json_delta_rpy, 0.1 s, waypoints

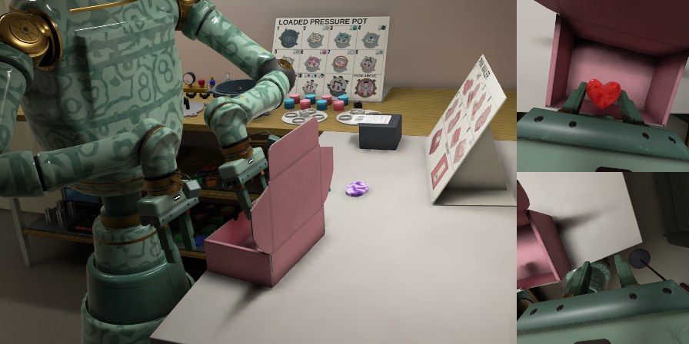R 414 -244 899, 14 0 -99, 3 -100 1, 42. L 415 11 872, 31 1 -95, 4 -100 0, 56. Base. Camera 1154 -1006 1480, -54 75 -38, 83 55 -8

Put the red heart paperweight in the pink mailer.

{"right": {"position": {"x": 0.4, "y": 0.9, "z": 0.7}}, "left": {"position": {"x": 1.0, "y": -0.4, "z": -45.9}, "rotation": {"roll": -0.1, "pitch": 0.0, "yaw": 0.0}, "grip": 0.42}}
